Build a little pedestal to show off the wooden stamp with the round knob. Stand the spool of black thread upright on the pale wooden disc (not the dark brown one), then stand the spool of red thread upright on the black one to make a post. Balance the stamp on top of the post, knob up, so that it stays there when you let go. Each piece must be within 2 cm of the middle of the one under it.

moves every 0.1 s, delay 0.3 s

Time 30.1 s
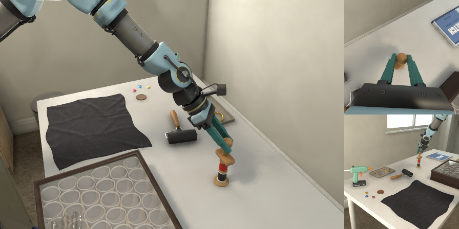C536 R541637398562577482472500404030e432529414

hold
R499500499
hold
hold
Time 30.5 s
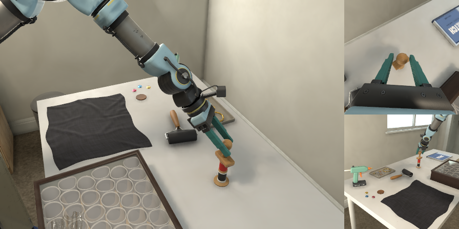C536 R541637398561577482471500404053e433529414

hold
R495495500500500500526
R491489502
R485478504
R479469505
R476460505
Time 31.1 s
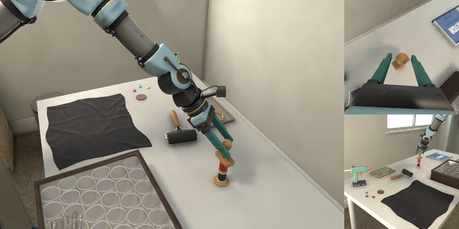C536 R540636398561577482472500404063e431527414

R475456507
R477458506e472474498
R481463505e476480498
R487474503e484487496
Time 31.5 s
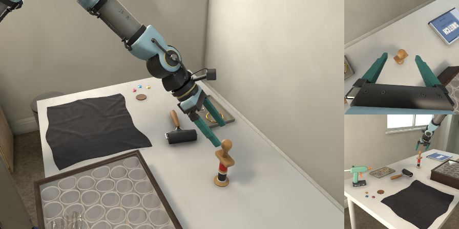C536 R531621401562577482472500404080e419514413

R491484501e492494497
R495493500e498499501
Re502502503
hold
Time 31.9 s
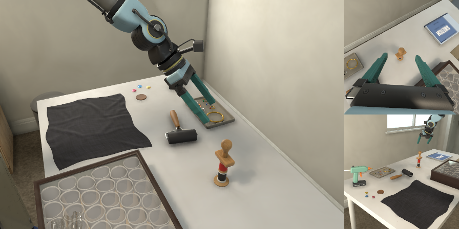C536 R524607403561577482472500404080e410506410

hold
hold
hold
hold
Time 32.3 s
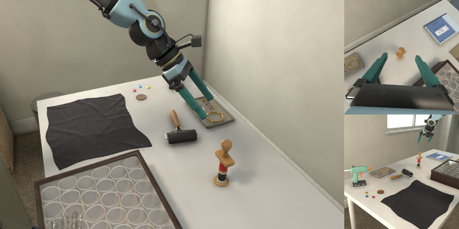C536 R524606403561577482472500404080e410506410

hold
hold
hold
hold
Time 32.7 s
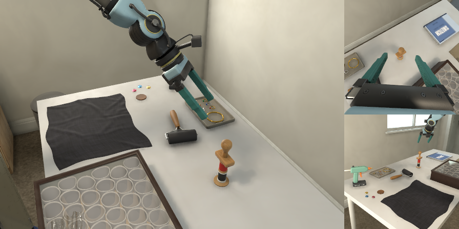C536 R524606403561577482471500404080e410506410

hold
hold
hold
hold
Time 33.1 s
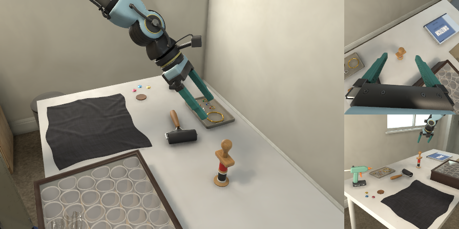C536 R524606403561577482471500404080e410506410

done
